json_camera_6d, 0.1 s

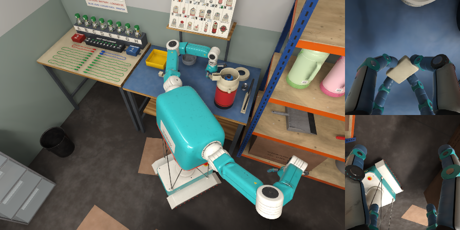R 592 355 1163, 7 57 82, -72 59 -35, 126, tips 0 -72 124, 72 0 123, 0 73 123, -73 0 123. L 289 -290 1599, 5 56 82, 67 59 -45, 37, tips 0 24 122, 19 0 122, 0 -26 122, -18 0 122. Base. Camera 2019, -6 -56 -82
{"right": {"position": [0.592, 0.355, 1.163], "rotation": [0.686, 0.567, -0.457, -0.724, 0.592, -0.353], "gripper": 0.126, "thumb": [0.000, -0.072, 0.124], "index": [0.072, 0.000, 0.123], "middle": [0.000, 0.073, 0.123], "ring": [-0.073, 0.000, 0.123]}, "left": {"position": [0.289, -0.290, 1.599], "rotation": [0.742, -0.574, 0.345, 0.668, 0.594, -0.449], "gripper": 0.037, "thumb": [0.000, 0.024, 0.122], "index": [0.019, 0.000, 0.122], "middle": [0.000, -0.026, 0.122], "ring": [-0.018, 0.000, 0.122]}, "base": [0.000, 0.000, 0.000]}

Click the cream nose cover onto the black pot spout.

{"right": {"position": [0.593, 0.354, 1.164], "rotation": [0.685, 0.567, -0.457, -0.725, 0.592, -0.353], "gripper": 0.126, "thumb": [0.000, -0.072, 0.124], "index": [0.073, 0.000, 0.123], "middle": [0.000, 0.073, 0.124], "ring": [-0.073, 0.000, 0.123]}, "left": {"position": [0.289, -0.290, 1.600], "rotation": [0.742, -0.574, 0.347, 0.668, 0.593, -0.449], "gripper": 0.023, "thumb": [0.000, -0.003, 0.106], "index": [-0.018, 0.000, 0.094], "middle": [0.000, 0.012, 0.098], "ring": [0.018, 0.000, 0.094]}, "base": [-0.002, -0.003, 0.077]}
